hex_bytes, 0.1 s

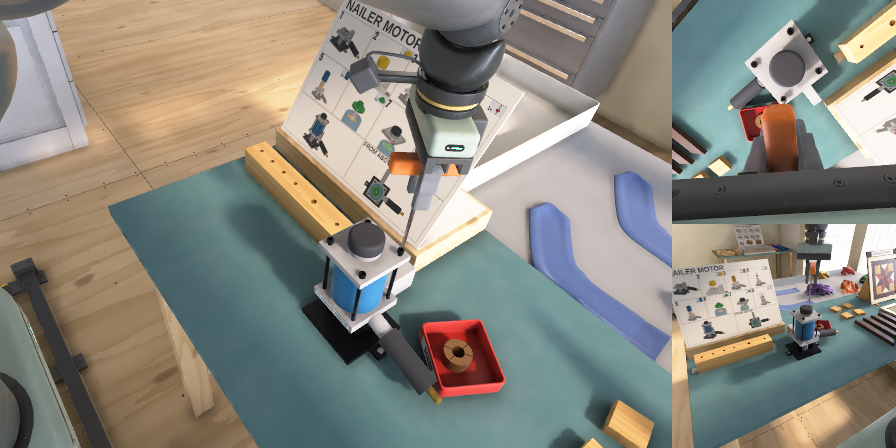R 134 366 426, 0 100 0, -7 0 100, 19. Camera 1474, 7 71 70, 100 -9 0

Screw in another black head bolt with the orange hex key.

8047FE80B7FD800796FFF
